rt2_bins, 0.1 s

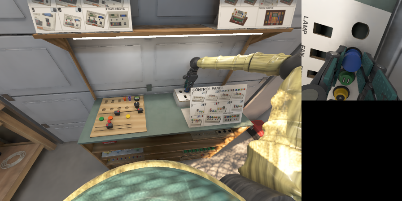R 806 -478 963, 1 1 -100, 100 -8 1, 33. Base. Head -10 44. Camera 131 -16 1519, 71 -12 -69, -17 -98 0

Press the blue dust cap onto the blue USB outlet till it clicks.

0 128 128 126 128 128 128 203 128 128 128 128 128
